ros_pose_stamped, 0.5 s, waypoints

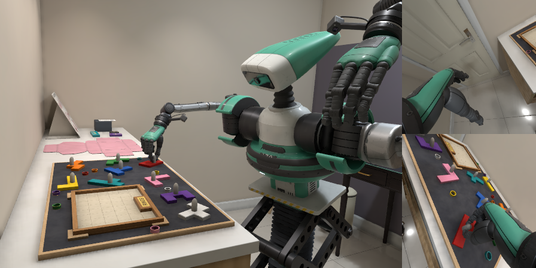R 279 -481 44, 0 1 -100, 94 34 0, 2, tips 15 34 124, 16 60 125, 6 44 72, -10 40 63, -21 39 57. L 402 348 308, 0 0 -100, -100 0 0, 96, tips 15 12 123, 21 -106 124, 4 -106 125, -13 -107 122, -28 -104 102. Base. Camera 902 573 348, -63 -76 -16, -77 63 4
right_pose: {position: {x: 0.2794, y: -0.4809, z: 0.0438}, orientation: {x: -0.576, y: -0.817, z: -0.001, w: 0.002}}
right_gripper: {position: 0.0025}
right_thumb: {thumb_x: 0.0151, thumb_y: 0.0342, thumb_z: 0.1242}
right_index: {index_x: 0.0158, index_y: 0.0598, index_z: 0.1251}
right_middle: {middle_x: 0.0062, middle_y: 0.0435, middle_z: 0.0718}
right_ring: {ring_x: -0.0100, ring_y: 0.0405, ring_z: 0.0634}
right_little: {little_x: -0.0213, little_y: 0.0393, little_z: 0.0572}
left_pose: {position: {x: 0.4018, y: 0.3475, z: 0.3079}, orientation: {x: 0.707, y: -0.707, z: 0.001, w: 0.001}}
left_gripper: {position: 0.0960}
left_thumb: {thumb_x: 0.0151, thumb_y: 0.0120, thumb_z: 0.1231}
left_index: {index_x: 0.0211, index_y: -0.1057, index_z: 0.1242}
left_middle: {middle_x: 0.0040, middle_y: -0.1062, middle_z: 0.1253}
left_ring: {ring_x: -0.0125, ring_y: -0.1069, ring_z: 0.1216}
left_little: {little_x: -0.0281, little_y: -0.1044, little_z: 0.1022}
base: {forward: 0.0000, left: 0.0000, turn_left: 0.000}

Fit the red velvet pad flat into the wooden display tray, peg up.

right_pose: {position: {x: 0.3187, y: -0.4388, z: 0.0945}, orientation: {x: -0.603, y: -0.797, z: -0.002, w: -0.002}}
right_gripper: {position: 0.0000}
right_thumb: {thumb_x: 0.0162, thumb_y: 0.0470, thumb_z: 0.1203}
right_index: {index_x: 0.0173, index_y: 0.0488, index_z: 0.1217}
right_middle: {middle_x: 0.0062, middle_y: 0.0436, middle_z: 0.0673}
right_ring: {ring_x: -0.0100, ring_y: 0.0404, ring_z: 0.0593}
right_little: {little_x: -0.0205, little_y: 0.0397, little_z: 0.0545}
left_pose: {position: {x: 0.4019, y: 0.3476, z: 0.3080}, orientation: {x: 0.707, y: -0.707, z: 0.001, w: 0.000}}
base: {forward: -0.0001, left: 0.0000, turn_left: 0.000}
